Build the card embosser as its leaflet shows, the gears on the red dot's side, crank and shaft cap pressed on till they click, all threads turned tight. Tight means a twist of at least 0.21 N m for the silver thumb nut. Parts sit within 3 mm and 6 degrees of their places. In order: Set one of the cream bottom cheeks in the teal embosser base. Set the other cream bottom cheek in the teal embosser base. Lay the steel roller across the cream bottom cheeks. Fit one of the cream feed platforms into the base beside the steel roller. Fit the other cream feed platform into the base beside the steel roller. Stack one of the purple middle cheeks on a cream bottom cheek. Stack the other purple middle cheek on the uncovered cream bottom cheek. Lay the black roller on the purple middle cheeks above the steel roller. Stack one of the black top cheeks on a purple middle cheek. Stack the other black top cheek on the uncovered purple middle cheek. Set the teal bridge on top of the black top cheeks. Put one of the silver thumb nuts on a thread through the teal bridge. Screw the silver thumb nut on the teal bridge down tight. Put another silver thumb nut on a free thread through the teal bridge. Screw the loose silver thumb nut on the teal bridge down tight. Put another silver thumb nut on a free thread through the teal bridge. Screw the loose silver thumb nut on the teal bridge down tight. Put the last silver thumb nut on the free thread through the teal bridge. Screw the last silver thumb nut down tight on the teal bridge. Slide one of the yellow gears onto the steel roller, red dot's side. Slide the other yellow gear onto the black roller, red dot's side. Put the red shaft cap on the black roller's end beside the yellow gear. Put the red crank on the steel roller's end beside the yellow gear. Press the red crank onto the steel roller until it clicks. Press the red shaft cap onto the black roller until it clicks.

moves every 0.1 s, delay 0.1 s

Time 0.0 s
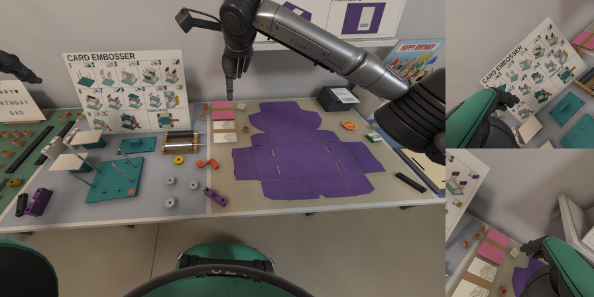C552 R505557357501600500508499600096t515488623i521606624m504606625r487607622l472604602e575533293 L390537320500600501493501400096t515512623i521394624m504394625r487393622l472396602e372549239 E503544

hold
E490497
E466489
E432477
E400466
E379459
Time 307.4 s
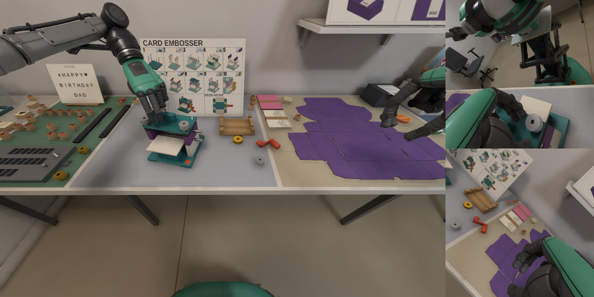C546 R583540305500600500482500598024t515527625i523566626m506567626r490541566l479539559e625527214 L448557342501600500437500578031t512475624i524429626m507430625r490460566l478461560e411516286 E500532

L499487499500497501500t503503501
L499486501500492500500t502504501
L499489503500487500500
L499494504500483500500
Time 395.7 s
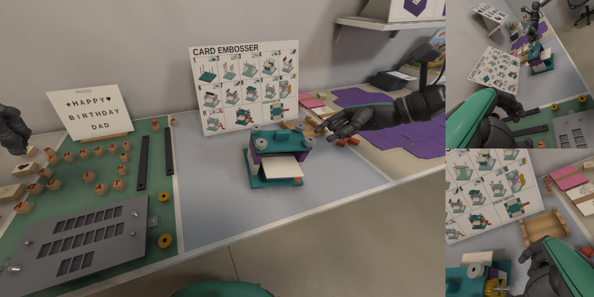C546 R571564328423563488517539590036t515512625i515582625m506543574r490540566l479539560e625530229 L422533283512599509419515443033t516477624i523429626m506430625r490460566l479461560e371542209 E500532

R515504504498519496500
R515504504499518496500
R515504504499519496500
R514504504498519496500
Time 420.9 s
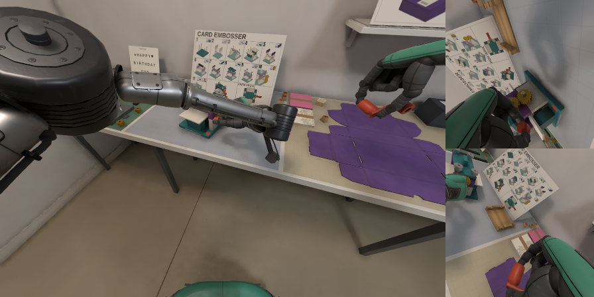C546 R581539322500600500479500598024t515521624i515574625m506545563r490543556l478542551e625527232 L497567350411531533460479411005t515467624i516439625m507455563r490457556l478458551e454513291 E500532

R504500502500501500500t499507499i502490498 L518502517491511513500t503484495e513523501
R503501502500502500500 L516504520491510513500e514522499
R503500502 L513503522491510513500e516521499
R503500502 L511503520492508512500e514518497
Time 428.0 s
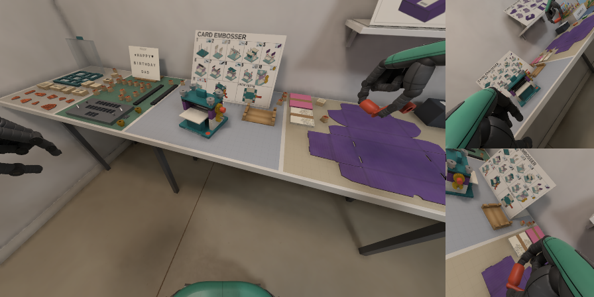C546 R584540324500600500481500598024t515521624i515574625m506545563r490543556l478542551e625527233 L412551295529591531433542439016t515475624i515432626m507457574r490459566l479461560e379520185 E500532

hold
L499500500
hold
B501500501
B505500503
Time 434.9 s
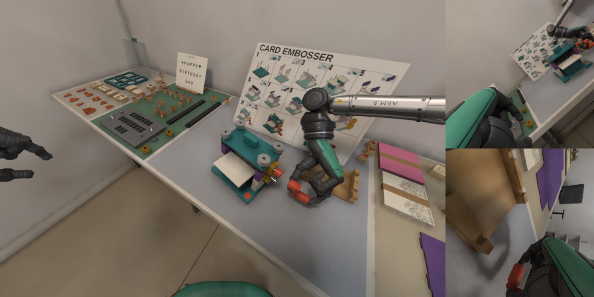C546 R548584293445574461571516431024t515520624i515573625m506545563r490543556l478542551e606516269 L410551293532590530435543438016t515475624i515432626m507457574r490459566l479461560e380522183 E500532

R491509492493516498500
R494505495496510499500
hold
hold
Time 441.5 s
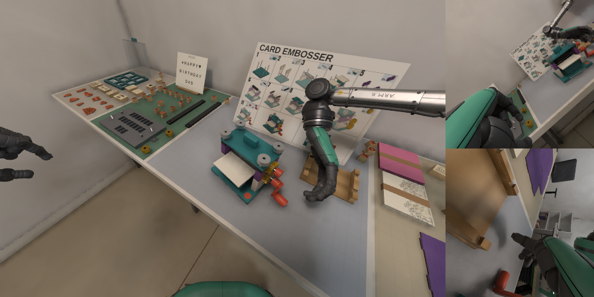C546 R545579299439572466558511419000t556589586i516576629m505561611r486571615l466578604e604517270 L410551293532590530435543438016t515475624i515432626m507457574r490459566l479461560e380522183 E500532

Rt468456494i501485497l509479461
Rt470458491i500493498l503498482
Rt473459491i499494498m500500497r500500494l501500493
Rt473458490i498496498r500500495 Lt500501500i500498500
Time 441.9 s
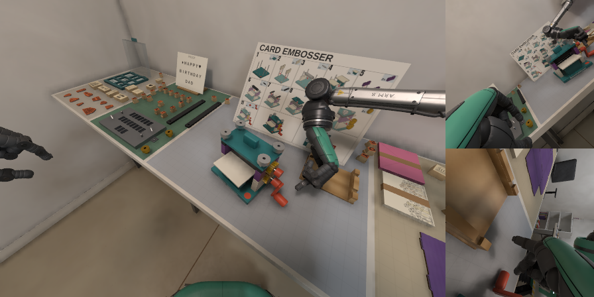C546 R545579299439572466558511419000t552587591i515558627m506544576r490540571l477539561e604517270 L410551293532590530435543438016t515475624i515432626m507457574r490459566l479461560e380522183 E500532

Rt475460491m500500499l500500499 Lt500509502i501489502m499499512
Rt484456483i497497499r500500498 Lt500522502i503477502m498490532
Rt488465494i498497499 Lt500531499i506469499m497457547
Rt494487500i497500500 Lt501528497i505475497m498442538
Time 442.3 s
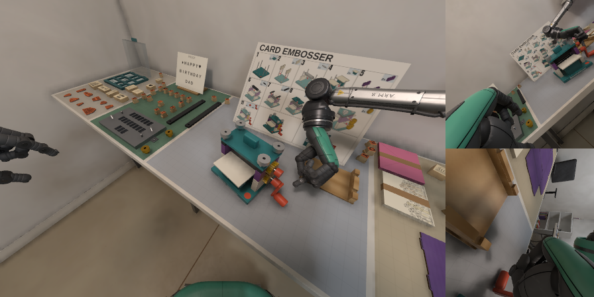C546 R545579299439572466558511419000t530553582i517549625m506544574r490540566l477539560e604517270 L410551293532590530435543438040t514489627i517415628m505453597r490459566l479461560e380522183 E500532

Rt496497499 Li506485497m502453518
Rt498498499i498499499 Lm503472502
Ri498499500
hold
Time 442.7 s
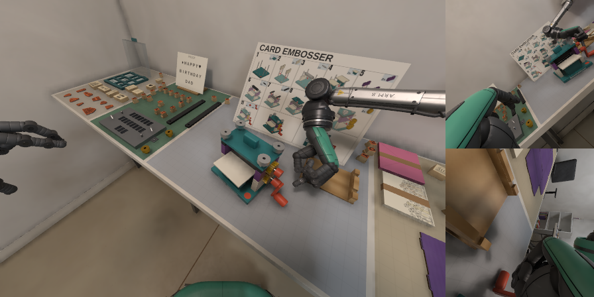C546 R545579299439572466558511419000t525545581i517549625m506544574r490540566l478539560e604517270 L410551293532590530435543438096t515511623i523396625m506399626r490459566l479461560e380522183 E500532

R500498498501502500500t499500500i499501500 L507498504499500501500t500495501i500506501m500507500e497505505
R501496496501507501500t498500500e508497491 L519494511498501503500t500490501i500511501m500512500e491506515
R502495495501512502500i499500500 L534489517497502505500t499485501i500510500m500512500e486500526
R501496494501514502500i499499500 L545486522496502507500t499487500m500511500
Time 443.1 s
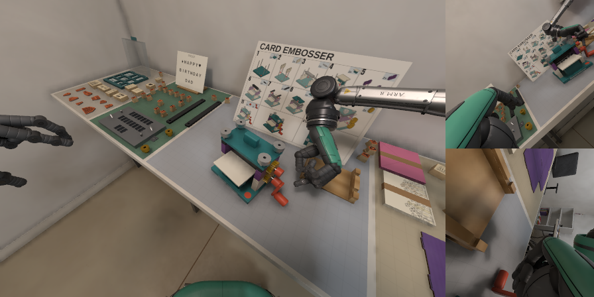C546 R545578298437572471553513416000t523544580i517548625m506544574r490540566l478539560e606517269 L415549296529591528433540438085t516504624i523405627m506403625r490459566l479461560e378523186 E500532

R500498493501514503500 L551487523496502507500t500489500i500506499m500512500
R499499493501514503500i500499500 L554489522497501508500t500488500i500510500m500512500
R498498494501514503500t499500500 L556491520498501508500t500487500i500511500m500512500
R499498493501514503500 L557493517498501508500t500489500i500511500m500512500
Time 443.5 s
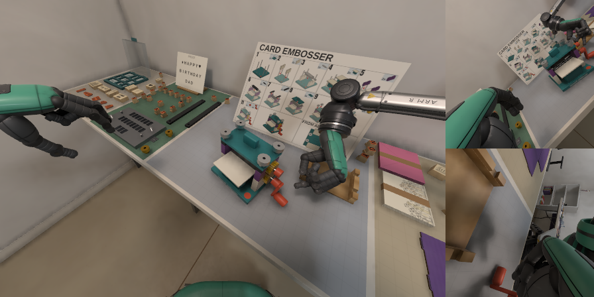C546 R545577296430570486534516407000t522544580i517548624m506544574r490540566l478539560e612518261 L436545305519596522427529438058t515489625i523415626m506417625r490459566l479461560e371520204 E500532

R501497493501514504500 L557494516498500508500t500491500i500511500m500511500
R502496493501514504500 L558494514499499508500t500497500i500511500m500505500
R503494494502514504500 L559495513501499507500t500498500i500506500m500504500e523529591
R505493494502514504500 L559497511501499508500t500497500i500503500e534515584
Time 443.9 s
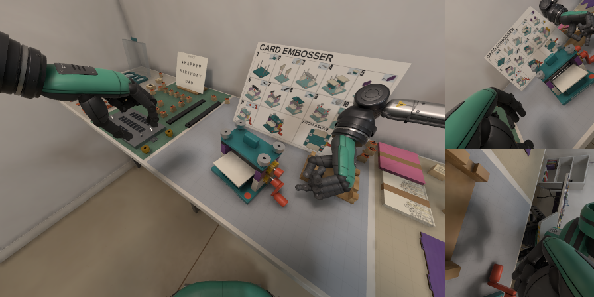C546 R545576294425566502514519403000t521544580i517548625m506544574r490540566l478539560e618521251 L459542310508598519424519437036t515479625i523428626m506428626r490459566l479461560e371530238 E500532

R505493493501514504500 L560499508501499508500t500497499i500502499m500503499r500500499e544504577
R504493493501514503500 L561500506501499508500t501491499i500505499m500505499r500500498l500499498e550497568
R502496493501514503500 L560503505502499508500t500499500i500501500m500501500r500501500l500499500
R499497494502514504500 L559504505502498508500i500499500m500498500l500500501
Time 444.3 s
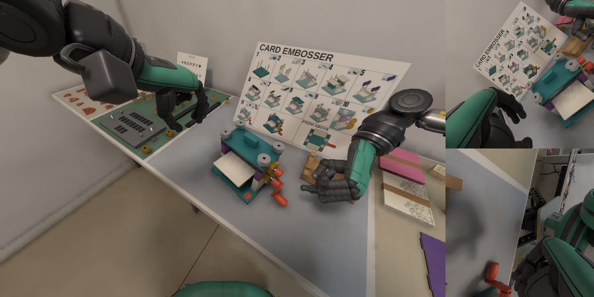C546 R546573292424562519493521403000t521544580i517548625m506544574r490540566l478539560e623525239 L483542314496598520424511436026t515474624i523432625m506433625r490459565l479461559e388534271 E500532

R495502494502514504500 L559506504502498508500r500500501
R489507495501514504500 L559506503502498508500m500498500
R486511495501512504500 L553506502502499507500
R485512496500510504500 L542506501502499506500e545488516
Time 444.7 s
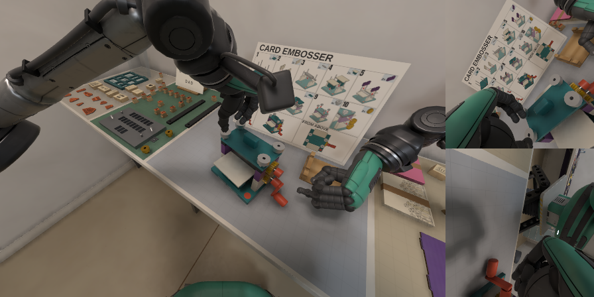C546 R543574291426557536472522407000t521544580i517548625m506544574r490540566l478539560e625530228 L507544315484596523425503434031t515476624i523431625m506430625r490460566l479461560e413529289 E500532

R488510497500506503500 L527505500e528491508
L512502500
hold
hold
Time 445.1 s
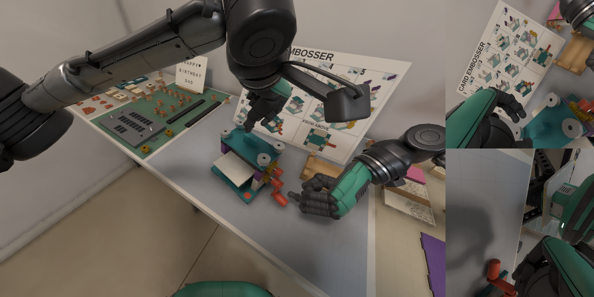C546 R539577290427555541464522409000t521544580i517548625m506544574r490540566l478539560e625531225 L517545315480595524425501433031t515476624i523430625m506430625r490460566l479461560e426525293 E500532

hold
R500500500
R498500502500501500500 L500506500
R495499507 L499515500499501500500
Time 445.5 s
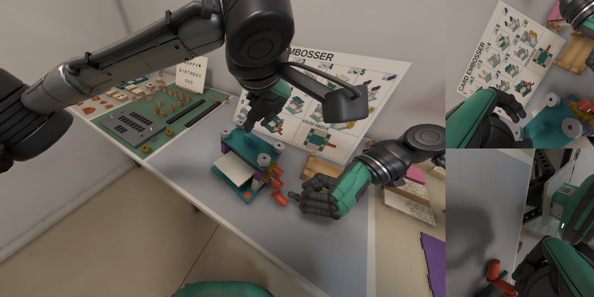C546 R539577290427555541465522409000t521544580i517548625m506544574r490540566l478539560e625531225 L517546316481595524425502434031t515476624i523430625m506430625r490460566l479461560e426525293 E500532

R493499509 L498522500
R494499507 L498525501499500500500
R496499504 L499522500
R497499503500500501500 L500517499
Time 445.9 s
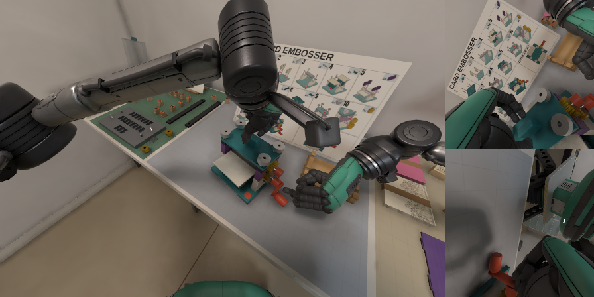C546 R537577293428555542464521409000t521544580i517548625m506544574r490540566l478539560e625530229 L516555316481595523425501434031t515476624i523430625m506430625r490460566l479461560e425530292 E500532

R497499503 L500513499
R497500504 L500512500
L500511500i501499501
R499500502
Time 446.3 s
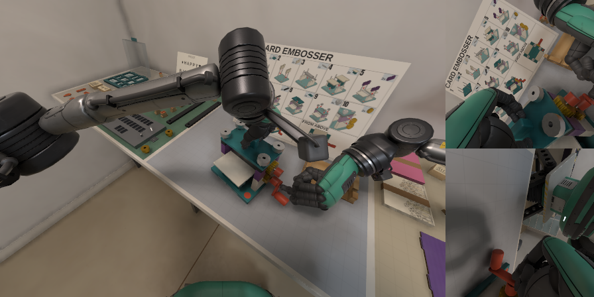C546 R536577295427554542464521409000t521544580i517548624m506544574r490540566l478539560e625529232 L517558316482595524425502434030t515476624i522432624m506430625r490460566l479461560e424533293 E500532

hold
R500500501 Li502497502
hold
Lt500495500i502501501m500504500
Li501502501
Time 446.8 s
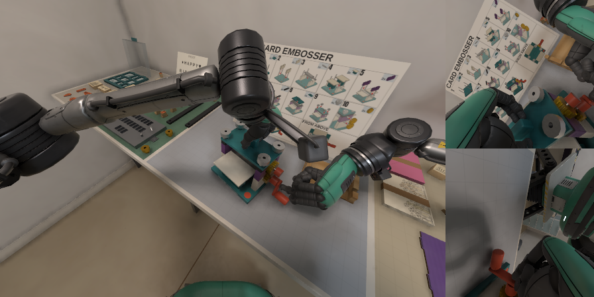C546 R536577295427554542464521409000t521544580i517548625m506544574r490540566l478539560e625529232 L517558316483595525425503434030t515477624i522433625m506430625r490460566l479461560e424533293 E500532

Lt500495500i501502501m500505500
Lt500495500i501503501m500505500
Lt500496500i501503500
Lt500496500i501504500m500505500
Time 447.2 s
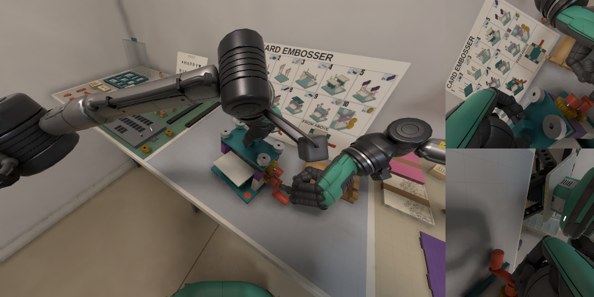C546 R536577295427554542464521409000t521544580i517548625m506544574r490540566l478539560e625529232 L517558316483595525425504434021t515471624i522434625m506435625r490460566l479461560e424533292 E500532

Lt500501500m500505500
Lm500505500
Lm500505500
Li501504500m500499500
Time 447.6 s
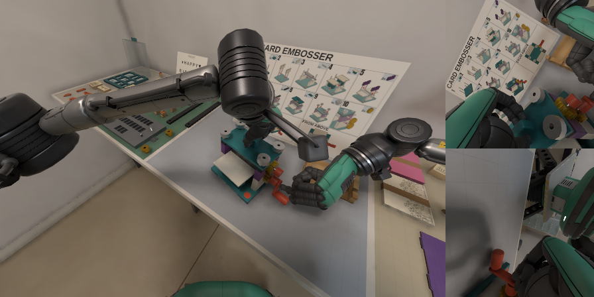C546 R536577295427554542464521409000t521544580i517548625m506544574r490540566l478539560e625529232 L517558316483595525425504434018t515471625i523435625m506442626r490460566l479461560e424533292 E500532

Li501504500m500499500
Li501504500
Lt501485496i500506498m500508497r500500499l500500498
Lt503471489i499513495m499515493r500500497
Lt505462482i498519493m498519490l501500497
Lr500500497l501499497
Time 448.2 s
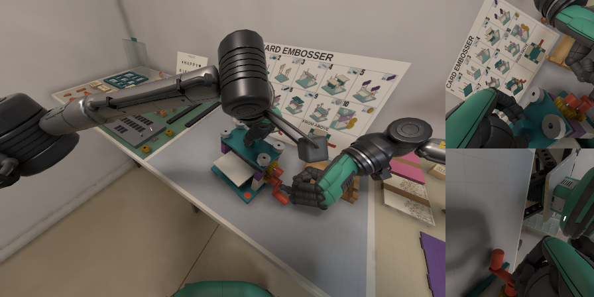C546 R536577295427554542464521409000t521544580i517548625m506544574r490540566l478539560e625529232 L517559316483595524425503434011t514467624i522441623m507442625r490460564l478461558e424533292 E500532

Li499512496r500500497
Lr500500497l501500498
Lr500500497l500500498
hold
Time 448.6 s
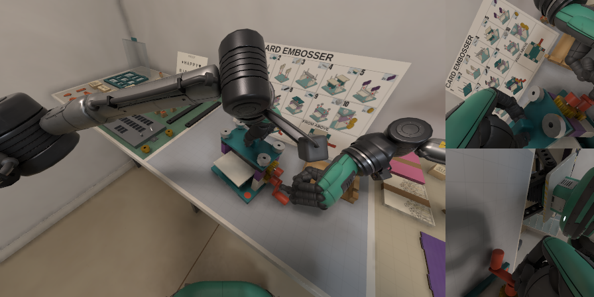C546 R536577295427554542464521409000t521544580i517548625m506544574r490540566l478539560e625529232 L517558316482595524425503434010t515466623i523442623m510442625r490460561l479460556e424533292 E500532

Lr500499497l500500498
hold
Lr500499498l500499498
hold
Lr499499498
hold
Lr500499499l500499499
R499500502
R497500504
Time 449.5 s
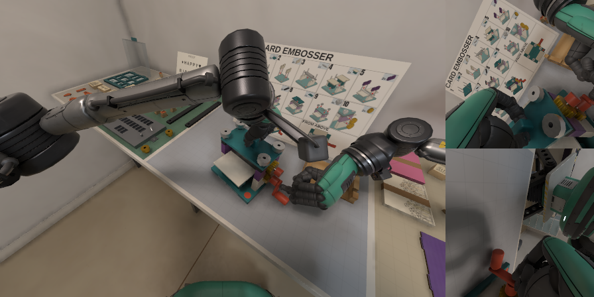C546 R536577295427554542464521409000t521544580i517548625m506544574r490540566l478539560e625529232 L517558316482595524425503434010t515466623i523442623m510442625r490458556l478459551e424533292 E500532

R495500506
R494500507
R493500508
R492501509
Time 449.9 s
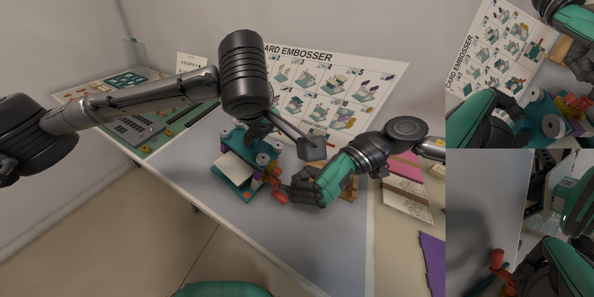C546 R535577295427555541464521409000t521544580i517549625m506544574r490540566l478539560e624528234 L516559317481595524425502434010t515466623i522442623m510442625r490458556l478458551e423533293 E500532

R491501509
R491501509i500498499
R491501510
hold
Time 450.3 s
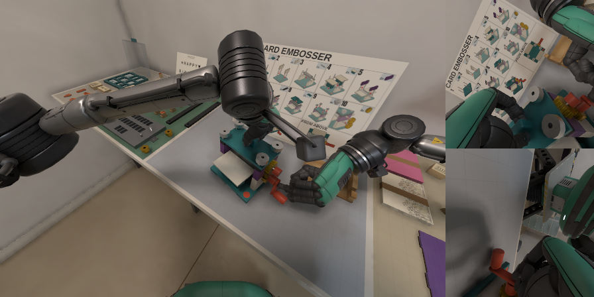C546 R534577296427555541465521409000t521544580i517549625m506544574r490540566l478539560e624528235 L516559317481595524425502433010t515466624i522442623m510442625r490458556l478458551e423533293 E500532

R490501511i500499500
Ri499500500
Ri500499500
Ri500496499
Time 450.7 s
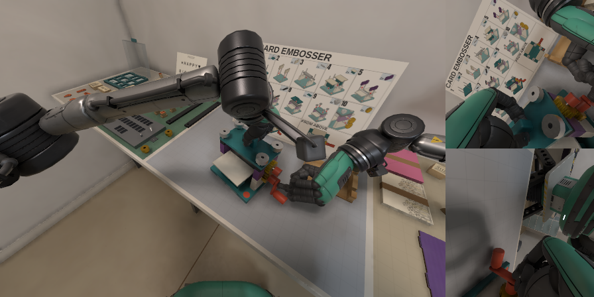C546 R535577296427555540465521409000t521544580i517550625m506544574r490540566l478539560e624528235 L516559317481595524425502433010t515467624i522442623m510442625r490458556l478458551e423533293 E500532

Ri500497499
Ri500496499
hold
R499501501500501500500i500495498
R502501498
R503497495i500498499
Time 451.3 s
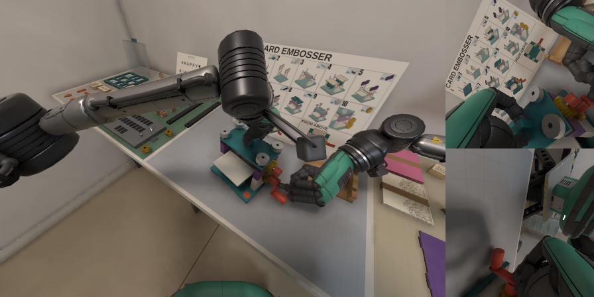C546 R535577296427555541465521409000t521544580i517547624m506544574r490540566l478539560e624528234 L516559316481595524425502434010t515466623i523442623m510442625r490458556l478458551e423533293 E500532

R504489494t500501500
R503482497i499504501
R500479501
R496483505i499505502
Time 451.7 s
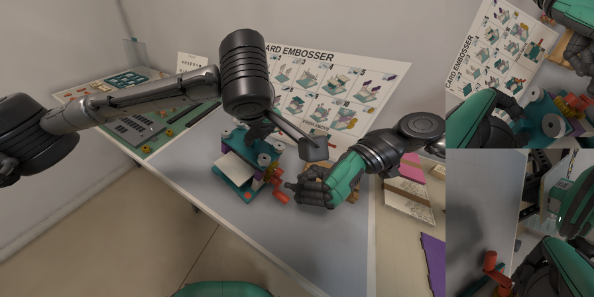C546 R537573293427555541464521409000t521543580i518544623m506544574r490540566l478539560e625529230 L517558316482595524425503434010t515466623i523442623m510442625r490458556l478458551e424533293 E500532

R493491508i500502501
R493498508
R496500505i500501500
hold
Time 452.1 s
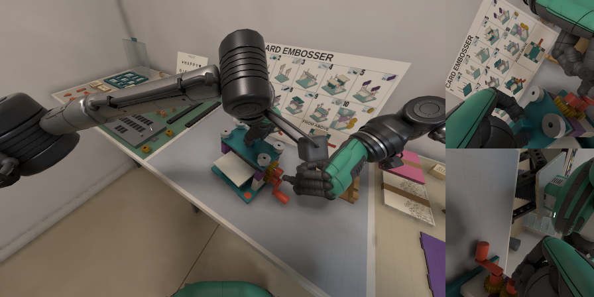C546 R535568296427555541464521409000t521544580i518547624m506544574r490540566l478539560e625527233 L517558316482595524425503434010t515466623i523442623m510442625r490458556l478458551e424533292 E500532

hold
hold
Ri500502501
R499500502
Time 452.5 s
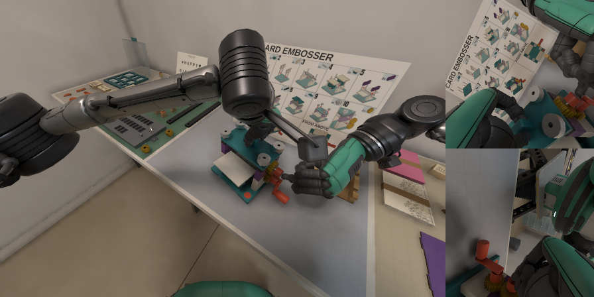C546 R534568296427555541464521409000t521544580i518546624m506544574r490540566l478539560e625527234 L517558316482595524425503434010t515466623i523442623m510442625r490458556l478458551e424533292 E500532

R497500504
R496500505
R495500506
R495500507i499500500
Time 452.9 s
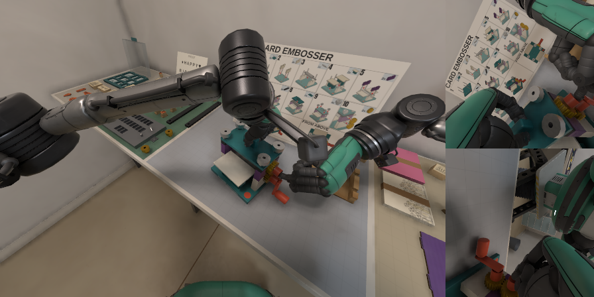C546 R533568297427555541464520409000t521544580i518548625m506544574r490540566l478539560e624527235 L516558316482595524425502434010t515466623i523442623m510442625r490458556l478458551e424533293 E500532

R494501508
R493501508501500501500
R492500509
R491500509
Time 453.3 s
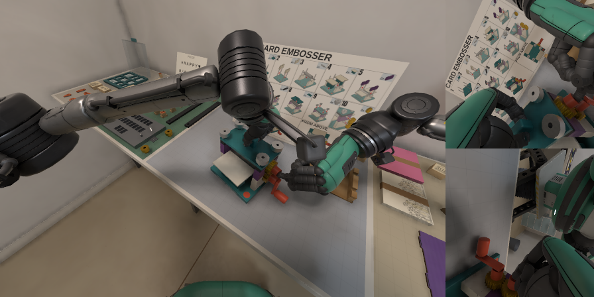C546 R533568298427555540465520408000t521544580i517549625m506544574r490540566l478539560e623526237 L516559317481595524425502433010t515466623i522442623m510442625r490458556l478458551e423533293 E500532

R491500510i500498499
hold
R490500510i500497499
Ri500497499
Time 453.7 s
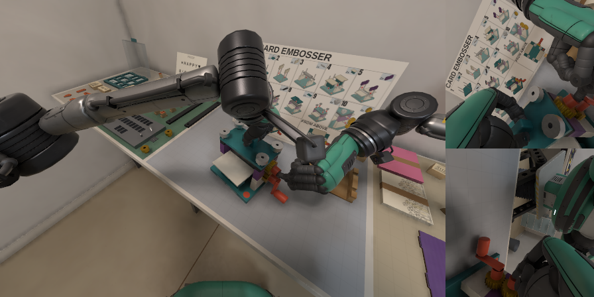C546 R533568298427555539466520408000t521544580i517550625m506544574r490540566l478539560e623526238 L516559317481595524425502433010t515466623i522442623m510442625r490458556l478458551e423533293 E500532

Ri500497499
Ri500496499
hold
Ri500495498
R498500501500501500500i500496499
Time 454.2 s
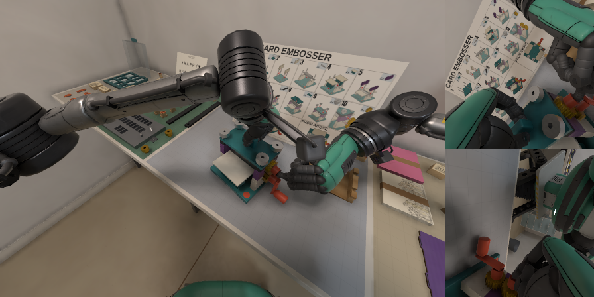C546 R533568298427555539466520408000t521544580i517549625m506544574r490540566l478539560e623526238 L516559317481595524425502433010t515466623i522442623m510442625r490458556l478458551e423533293 E500532

R500500500501502500500i500497499
R502501497i500498499
R508501493
R513501487
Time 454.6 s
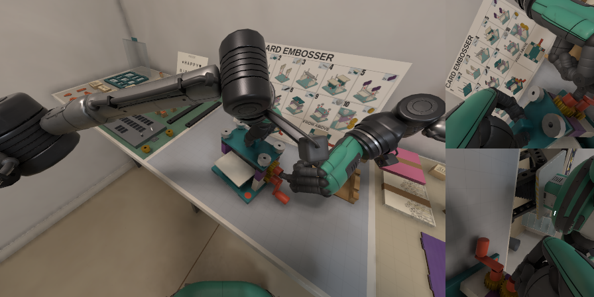C546 R534568297427555541464521409000t521544580i517546624m506544574r490540566l478539560e624527235 L517558316482595524425503434010t515466623i523442623m510442625r490458556l478458551e424533293 E500532

R516500483i500501501
R513500486
R507500493i500501501
Ri500502501
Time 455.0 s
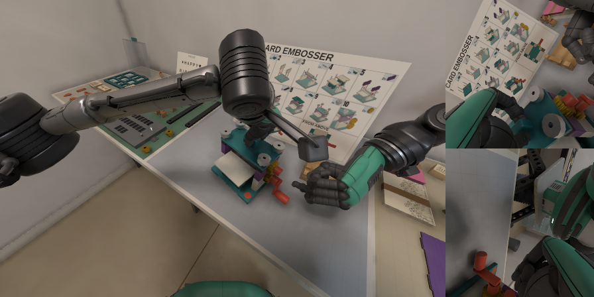C546 R539568291427555541464521409000t521544580i518546624m506544574r490540566l478539560e626530225 L517558316482595524425503434010t515466623i523442623m510442625r490458556l478458551e424533293 E500532

hold
hold
L500500501500500500500
hold
hold
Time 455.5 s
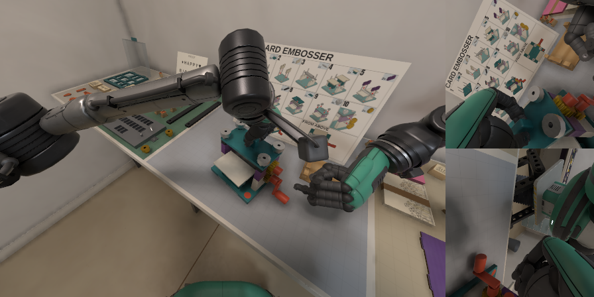C546 R540568290427555541464521409000t521544580i518548625m506544574r490540566l478539560e626531224 L517558316482595524425503434010t515466623i523441623m510442625r490458556l478458551e424533292 E500532

hold
L500500500
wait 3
Lt503475490i499509497m496514494
Lt501492498i500503499m498504498
Lt500501500i500499500m501500500
Lt500501500i500499500m501499500
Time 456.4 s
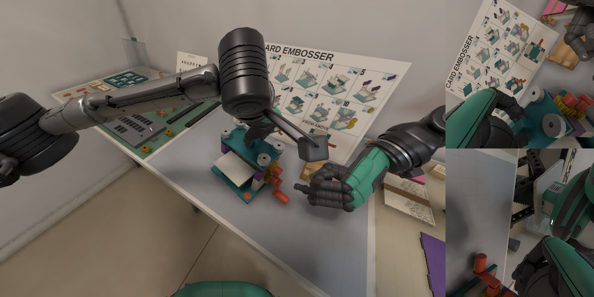C546 R540568290427555541464521409000t521544580i518548625m506544574r490540566l478539560e626531224 L517558316482595524425503434011t515467624i523441624m509441626r490458556l478458551e424533292 E500532

L500500500t500501500i500498500m501498500
Lt500501499i500497500m500498499
Lt500506500i500492501m500492499r500501502l500501501
Lt500511500i500485501m500488499r500501504l501502503
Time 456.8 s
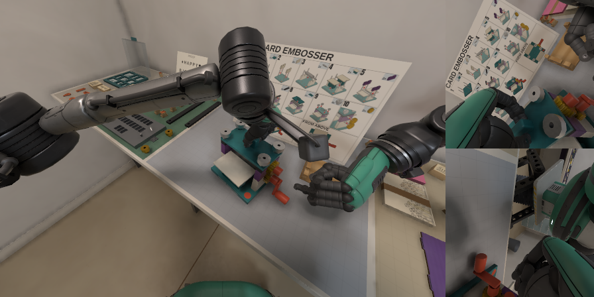C546 R540568290427555541464521409000t521544580i518548625m506544574r490540566l478539560e626531224 L517558316482595524425503434016t515470624i524439624m510439626r490458556l478458551e424533292 E500532

Lt500509500i500485501m498490500l501503504
Lt500505500i500487501r500501506l501501505
Li500491501
Lm498500501r500501504l500500503
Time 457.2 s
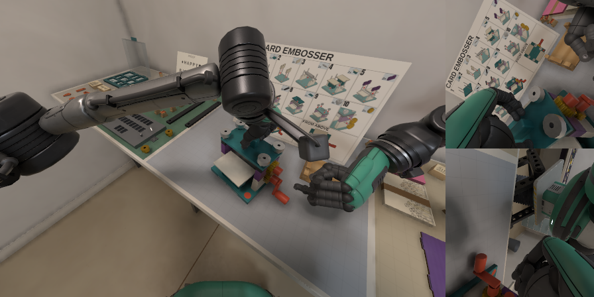C546 R540568290427555541464521409000t521544580i518548625m506544574r490540566l478539560e626531224 L517558316482595524425503434038t515479624i523424625m508428625r490459561l479461555e424533292 E500532

R501499500 L500499500m498500500
R506495500 L500492500499500501500i500498500r500500502l500500502
R513489500 L499482499i500501500
R519483500 L494467498498499498500i500506500
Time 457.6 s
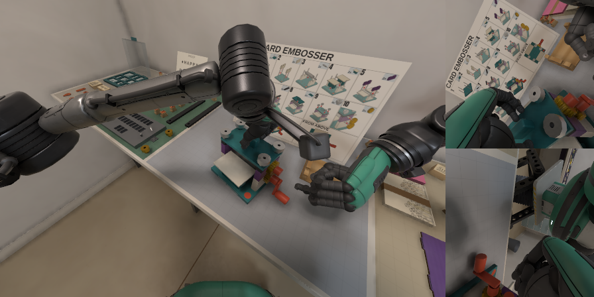C546 R541567290427555541464521409000t521544580i518548625m506544574r490540566l478539560e626531224 L517557316482595524425502434041t515479624i523419625m506428625r490460565l479461558e424532292 E500532

R523479499 L486460497497498496500i500508500
R525476499 L470469495495497495500i500507500
R527475500 L456485492494497495500
R527475500 L448494491494496495500
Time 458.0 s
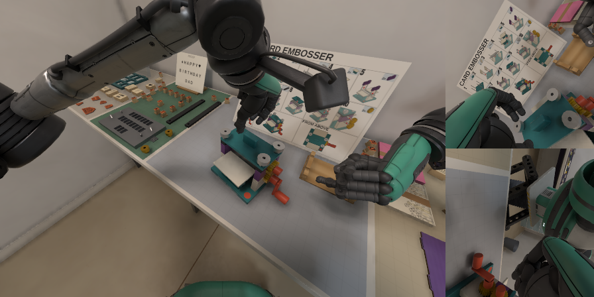C546 R550559290427555541464521409000t521544580i518548625m506544574r490540566l478539560e625532219 L511544315485597519427502432038t515479624i523426625m506428625r490460566l479461559e420528291 E500532

R527474500 L446496491494496495500e450508474
R528474500 L447495491493497495500
R527475499 L447493491493497495500
R525478499 L449492491493496495500
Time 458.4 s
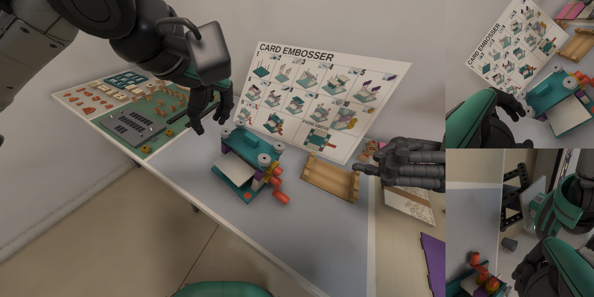C546 R561549289427555541464521409000t521544580i518548625m506544574r490540566l478539560e626533216 L489541311492599510430502428037t515479624i523428625m506428625r490460566l479461559e400532281 E500532

R522480500 L452493491494496495500
R518484501 L460495493495497496500
R512488500 L471497495496498498500
R506493500 L485499497
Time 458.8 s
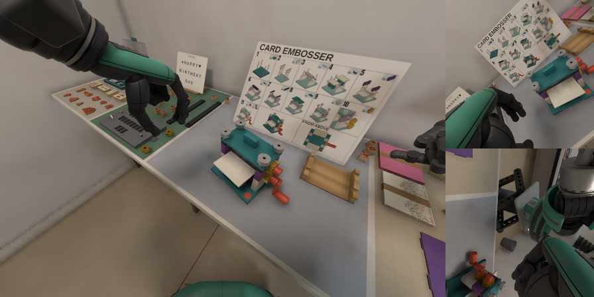C546 R571540289427555541464521409000t521544580i518548625m506544574r490540566l478539560e626532216 L470539307499600502434501425037t515479624i523428625m506428625r490460566l479461559e385534267 E500532

L495499499499500500500
hold
L500500500
R500500500
